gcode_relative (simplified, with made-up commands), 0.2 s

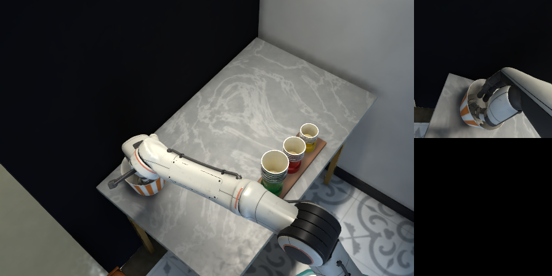R 796 68 80, 1 1 -100, 94 -34 1, 25, tips 21 44 176, 34 90 178, 9 90 178, -14 57 93, -30 55 84. Base. Camera 179 341 1152, 42 -38 -82, -74 -66 -7

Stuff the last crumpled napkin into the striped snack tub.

G91 G1 X-1.9 Y-1.1 Z10.2 A0.0 B0.0 C0.0 S24.6
